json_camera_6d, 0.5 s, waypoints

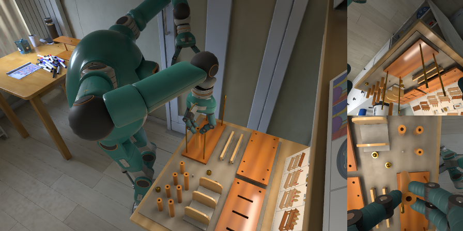R 83 44 732, 2 73 68, -88 -31 36, 6, tips 0 -11 145, 12 12 146, -12 13 146. L 68 -218 1007, 14 97 20, 99 -16 7, 126, tips 0 75 145, 12 -74 147, -12 -74 147. Base. Camera 753, -5 -75 -66
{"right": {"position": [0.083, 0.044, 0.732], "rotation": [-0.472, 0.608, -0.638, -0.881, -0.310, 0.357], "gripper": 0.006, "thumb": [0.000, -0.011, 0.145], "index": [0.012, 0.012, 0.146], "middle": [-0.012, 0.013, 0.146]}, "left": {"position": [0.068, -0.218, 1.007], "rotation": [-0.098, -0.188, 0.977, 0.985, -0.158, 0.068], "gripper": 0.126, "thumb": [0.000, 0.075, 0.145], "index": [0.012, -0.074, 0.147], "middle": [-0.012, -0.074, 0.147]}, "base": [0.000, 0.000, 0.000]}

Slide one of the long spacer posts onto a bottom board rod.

{"right": {"position": [0.112, -0.046, 0.729], "rotation": [-0.472, 0.608, -0.638, -0.881, -0.309, 0.358], "gripper": 0.000, "thumb": [0.000, 0.004, 0.138], "index": [0.012, 0.001, 0.141], "middle": [-0.012, 0.001, 0.142]}, "left": {"position": [0.068, -0.218, 1.007], "rotation": [-0.096, -0.189, 0.977, 0.985, -0.157, 0.067], "gripper": 0.126, "thumb": [0.000, 0.075, 0.145], "index": [0.012, -0.074, 0.147], "middle": [-0.012, -0.074, 0.147]}, "base": [0.000, 0.000, 0.000]}
